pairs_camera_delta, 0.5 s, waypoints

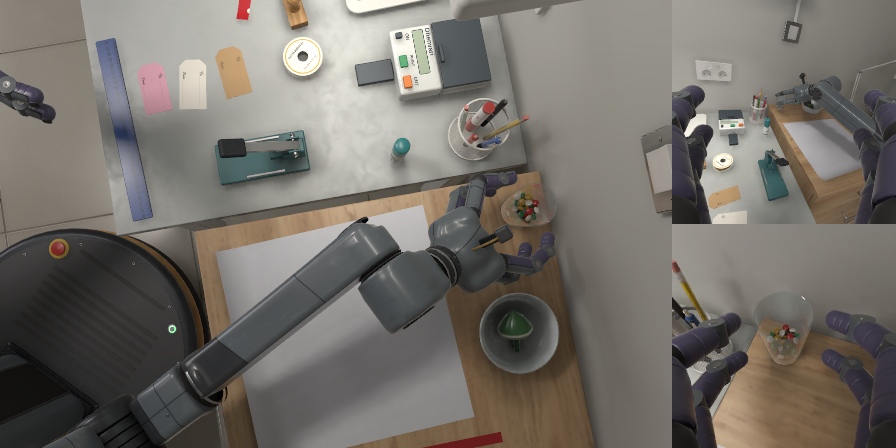R 263 -12 985, 69 -37 62, 51 86 -6, 82, tips 22 -51 176, 22 50 176, -22 50 176, -22 -50 176. L -307 -212 748, 97 22 6, -20 95 -25, 151, tips 22 88 176, 22 -88 176, -22 -88 176, -22 88 176. Camera 1064, 1 -8 -100

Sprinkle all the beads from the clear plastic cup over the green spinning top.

R: position x=+22 y=-12 z=+29 rotation rx=+0.1 ry=+0.2 rz=+0.0 grip=-16 thumb thumb_x=+0 thumb_y=+7 thumb_z=-1 index index_x=+0 index_y=-9 index_z=+0 middle middle_x=+0 middle_y=-9 middle_z=+0 ring ring_x=+0 ring_y=+9 ring_z=+0 | L: position x=+0 y=+0 z=+0
